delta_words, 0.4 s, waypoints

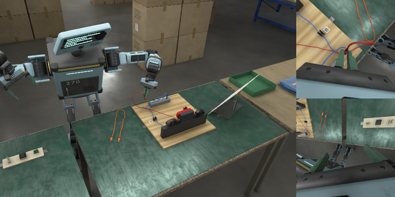R -620 732 1054, 40 91 10, -68 37 -63, 110. L 23 967 1370, -22 91 -35, -85 0 52, 11. Base. Camera 1897, 3 58 81, 100 -4 0

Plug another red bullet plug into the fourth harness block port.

R right 0 tipaway 0 L right 55 down 18 away 51 tipnear 17 ccw 27 tipleft 5 close 11 B500500500
